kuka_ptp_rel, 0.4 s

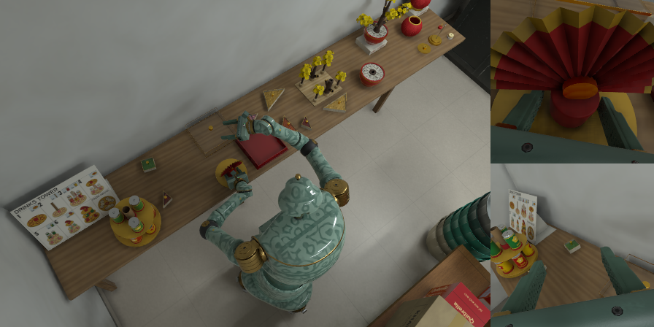R joints 73 21 -39 98 -142 73 -15, 631 -18 393, 60 71 -37, 76 -65 -1, 70. L joints 59 15 -90 90 15 -77 -73, 565 -12 25, 82 -17 -55, -20 -98 0, 67. Torso joints 287. Base. Camera -114 470 1942, 32 -27 -91, -59 -81 4

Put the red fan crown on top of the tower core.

R: PTP_REL {A1 0.01, A2 -0.02, A3 0.00, A4 -0.07, A5 0.02, A6 -0.02, A7 -0.04}
L: PTP_REL {A1 0.09, A2 -0.07, A3 0.07, A4 -0.16, A5 0.18, A6 0.05, A7 -0.14}
L: GRIP(47.2)
